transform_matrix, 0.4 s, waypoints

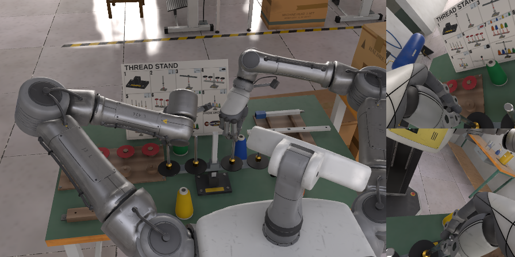R 557 -28 223, 1 -2 -100, -74 68 -2, 0, tips 17 44 134, 26 60 136, 7 59 135, -10 44 68. L 554 183 224, -1 1 -100, -87 -49 1, 0, tips 17 -43 134, 26 -56 136, 7 -58 136, -11 -44 68. Base. Camera -358 210 1028, 76 -9 -64, -12 -99 -1
right matrix: -0.677 -0.736 0.007 0.557 -0.736 0.677 -0.021 -0.028 0.011 -0.019 -1.000 0.223; gripper: 0.000; thumb: 0.017 0.044 0.134; index: 0.026 0.060 0.136; middle: 0.007 0.059 0.135; ring: -0.010 0.044 0.068
left matrix: 0.492 -0.870 -0.011 0.554 -0.870 -0.492 0.006 0.183 -0.010 0.006 -1.000 0.224; gripper: 0.000; thumb: 0.017 -0.043 0.134; index: 0.026 -0.056 0.136; middle: 0.007 -0.058 0.136; ring: -0.011 -0.044 0.068
base: 0.000 0.000 0.000

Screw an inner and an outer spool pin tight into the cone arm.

right matrix: -0.997 0.075 0.005 0.555 0.075 0.997 -0.013 -0.029 -0.006 -0.012 -1.000 0.223; thumb: 0.018 0.053 0.131; index: 0.025 0.054 0.134; middle: 0.006 0.056 0.132; ring: -0.010 0.044 0.063
left matrix: -0.377 -0.926 -0.004 0.552 -0.926 0.377 0.001 0.186 0.001 0.004 -1.000 0.224; gripper: 0.001; thumb: 0.018 -0.053 0.131; index: 0.024 -0.050 0.134; middle: 0.006 -0.052 0.133; ring: -0.011 -0.045 0.063
